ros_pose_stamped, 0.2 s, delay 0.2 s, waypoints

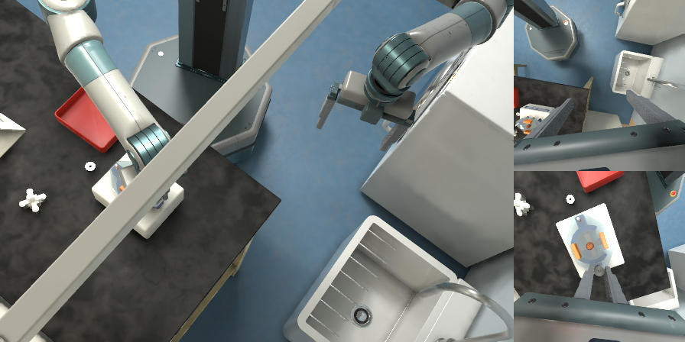R 708 132 128, 0 0 -100, -67 74 0, 24. L 504 488 335, 1 0 -100, 0 100 0, 128. Camera 1070 331 1282, -40 0 -92, -30 94 13
right_pose: {position: {x: 0.7075, y: 0.1318, z: 0.1282}, orientation: {x: -0.357, y: 0.934, z: 0.000, w: 0.002}}
right_gripper: {position: 0.0238}
left_pose: {position: {x: 0.5035, y: 0.4884, z: 0.3353}, orientation: {x: 0.000, y: 1.000, z: 0.000, w: 0.003}}
left_gripper: {position: 0.1280}

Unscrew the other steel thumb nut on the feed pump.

right_pose: {position: {x: 0.7072, y: 0.1326, z: 0.1279}, orientation: {x: -0.257, y: 0.966, z: -0.001, w: 0.001}}
right_gripper: {position: 0.0338}
left_pose: {position: {x: 0.5036, y: 0.4884, z: 0.3351}, orientation: {x: -0.001, y: 1.000, z: 0.000, w: -0.001}}
